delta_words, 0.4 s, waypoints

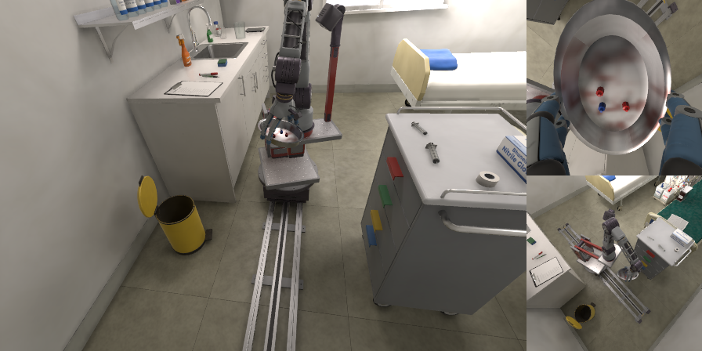R 27 509 857, -12 98 16, -77 1 -63, 126, tips 19 -74 145, 18 71 146, -18 71 147, -18 -73 146. Base. Camera 1493, -5 65 76, 100 7 0

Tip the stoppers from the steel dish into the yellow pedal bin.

R left 120 down 51 away 25 cw 23 tipleft 1 close 11t500509503i500486504m500476505r500530506 B500500500
